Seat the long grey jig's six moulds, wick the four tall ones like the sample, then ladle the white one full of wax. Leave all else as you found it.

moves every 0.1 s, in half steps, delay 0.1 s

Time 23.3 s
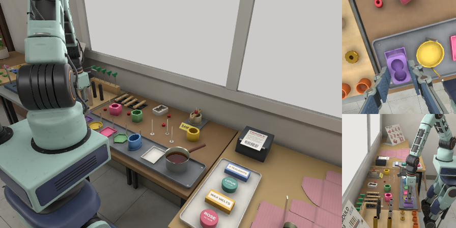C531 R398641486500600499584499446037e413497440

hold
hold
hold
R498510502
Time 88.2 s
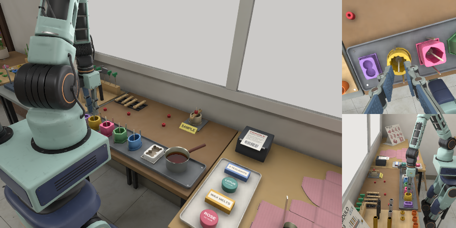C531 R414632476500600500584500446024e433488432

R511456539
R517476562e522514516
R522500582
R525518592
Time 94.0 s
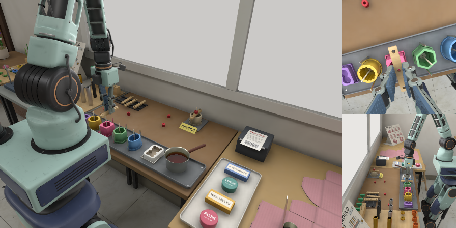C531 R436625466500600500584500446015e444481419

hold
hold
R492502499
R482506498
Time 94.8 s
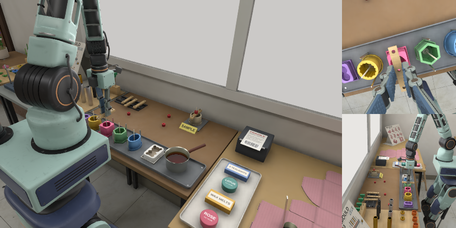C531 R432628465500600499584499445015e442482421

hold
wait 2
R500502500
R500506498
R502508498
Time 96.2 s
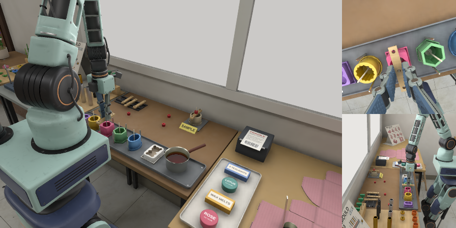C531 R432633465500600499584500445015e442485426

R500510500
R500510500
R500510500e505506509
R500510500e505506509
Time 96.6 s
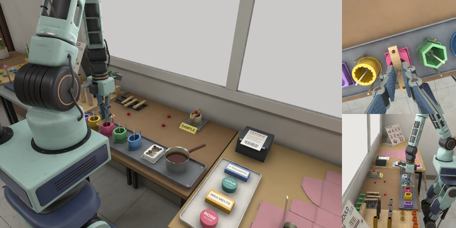C531 R432635464500600499583500445015e441486428

R500512500e499506508
R500512500e497506508
R500510500e499506508
R500510500e499506508
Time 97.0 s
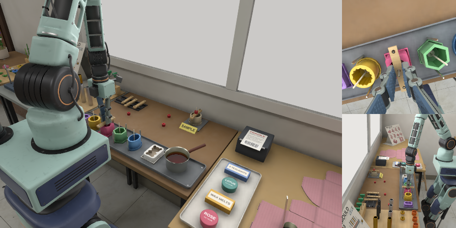C531 R431638465500600499584500445015e442488430

R500510500e497506508
R500506500e499504506
R500502500e500500502
hold
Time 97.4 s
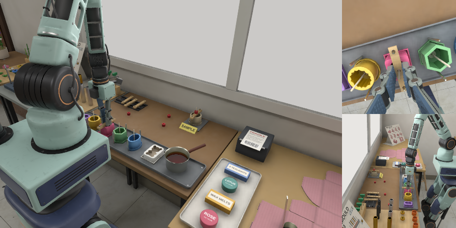C531 R431640465500600499583500445015e441489431

hold
R500500500500500500515
hold
hold
hold
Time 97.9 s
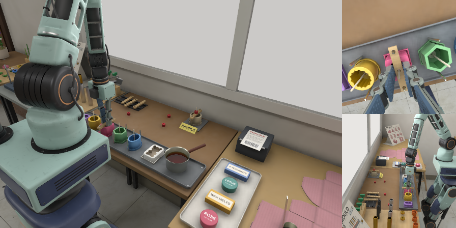C531 R431640464500600499583500445024e441489431

hold
R500502500
R500492500
R500478500
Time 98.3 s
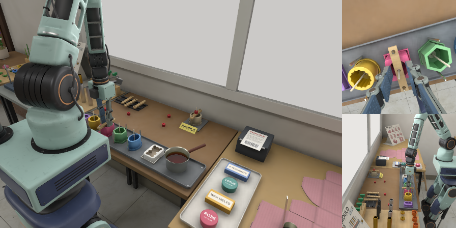C531 R431640464500600500583500445030e441489431

R502462504
R505450507
R513456529500500500509
R525476558
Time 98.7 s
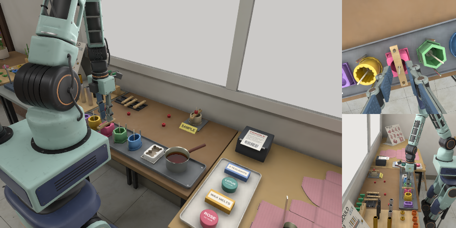C531 R432631466500600500583500445030e443484424

R538498582
R543512594
R543518594
R545522595
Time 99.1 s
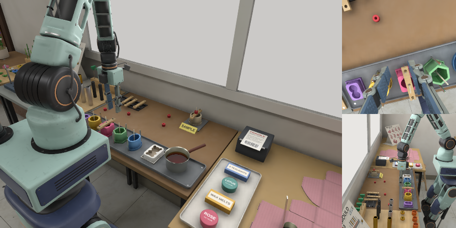C531 R439630481500600499583500445039e448489430

R545524595502498500500e532558549
R546524597e530564549
R543522596e523566546
R543522594502500498500e519570546
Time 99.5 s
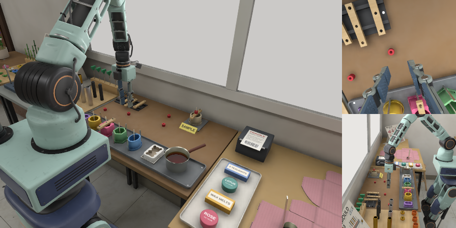C531 R449635502499600499584500445039e455502441

R541522590
R538520582
R527514563
R517508540
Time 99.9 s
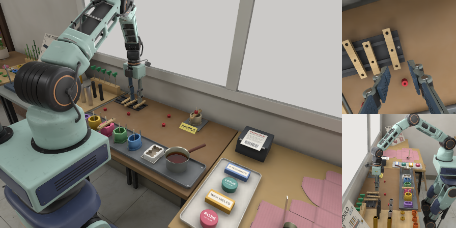C531 R458640522500600499584499445039e458518451

R511504523
hold
hold
hold
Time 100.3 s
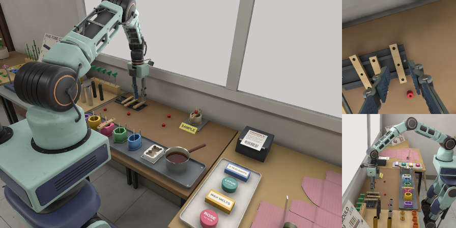C531 R460641528500600499584499445039e458524454

hold
R500510500500500500486
R500522500
R498532502500498500500
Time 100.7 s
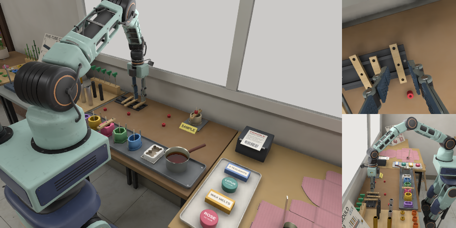C531 R460642528500600500584499445037e458524454

R498532502
R500524500
R500514500
R500506500
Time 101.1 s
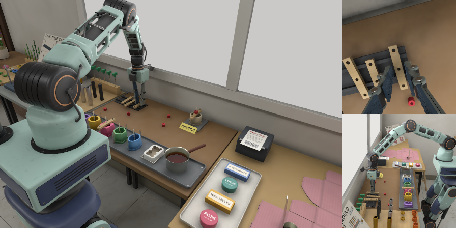C531 R460648528500600499584499446025e458528456

hold
hold
R500500500500500500483
hold
hold
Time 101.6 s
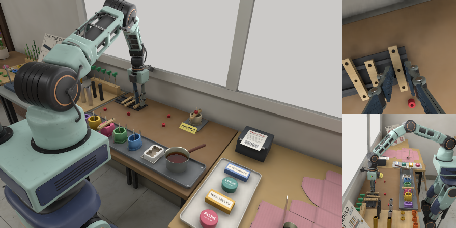C531 R460649528500600500584499446025e458528456

hold
hold
hold
hold
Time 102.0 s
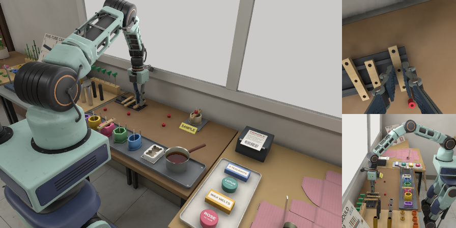C531 R460649528500600500584499446015e458528456

hold
R500486500
R499470494
R497456470
R494452444
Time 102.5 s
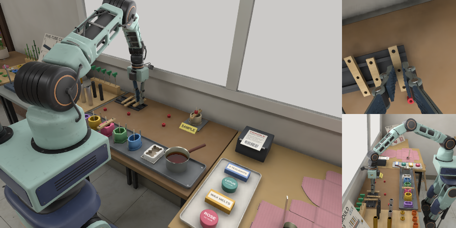C531 R460643525501600500584500446015e458522453

R493456420
R491464404
R490472396
R490476396
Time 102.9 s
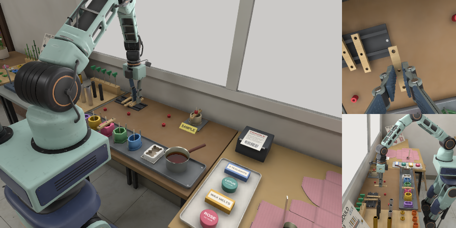C531 R458636509501600501584500446015e459508445

R488476399
R490476396e499442440
R488478399498502502500
R490478400
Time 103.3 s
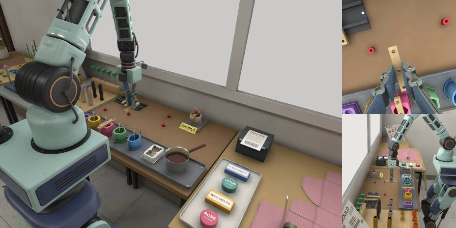C531 R456630483500600501584500446015e457491428

R488478399
R488478399
R489482409
R491488425
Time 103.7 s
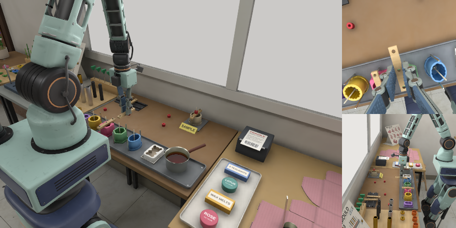C531 R454625462500600501584500446015e453481415

R494496448
R498502468
hold
R500502496
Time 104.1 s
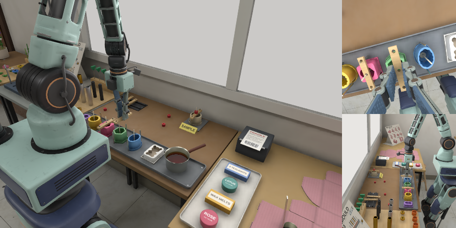C531 R453625454500600500584500446015e452478411

hold
hold
R492504499
R482508498
R479510496
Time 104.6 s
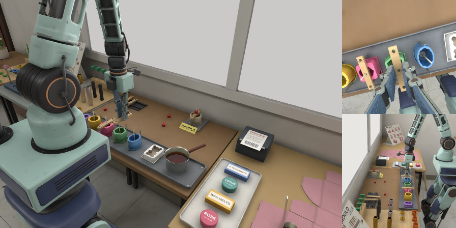C531 R452625454500600500584500446015e452478411

R483510496
R490510497
R494508501
R498504500
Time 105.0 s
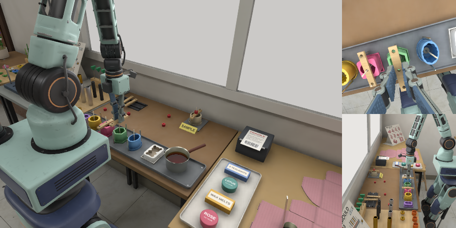C531 R449628453500600500584500446015e450479413

hold
hold
R500502500
R500506500
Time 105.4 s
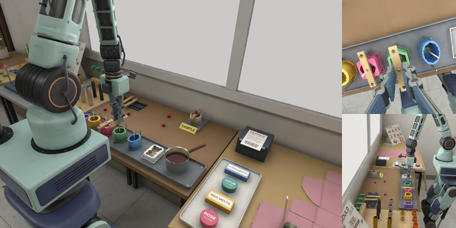C531 R448628453500600500584500446015e450479414

R500510500
R500510500
R500510500
R500510500
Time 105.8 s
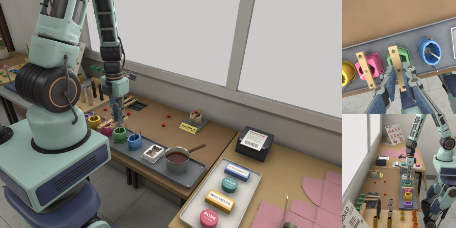C531 R448630453500600500584500446015e450480415

R500512500
R500512500
R500510500
R500510500
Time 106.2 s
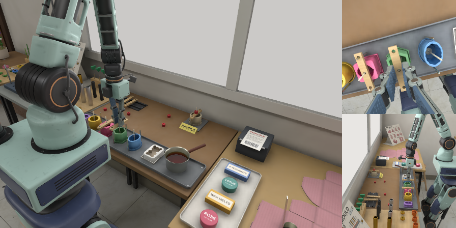C531 R448632453500600500584500446015e451482418

R500510500
R502510500
R502510500
R500512500
